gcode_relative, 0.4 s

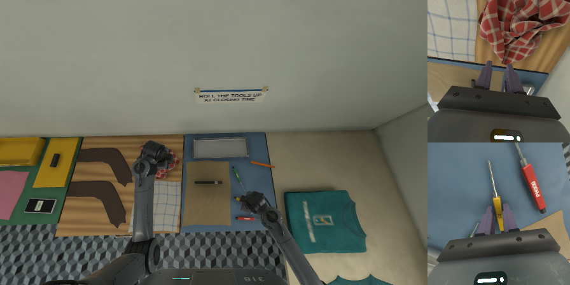R 222 -171 16, 0 0 -100, -90 43 0, 21. L 412 237 115, 0 0 -100, 100 0 0, 30. Base. Head 0 69. Camera 216 0 919, 36 0 -93, 0 -100 0

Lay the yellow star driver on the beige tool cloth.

T1 G91 G1 X1.6 Y3.4 Z7.1 A0.0 B0.0 C0.0 S0.0
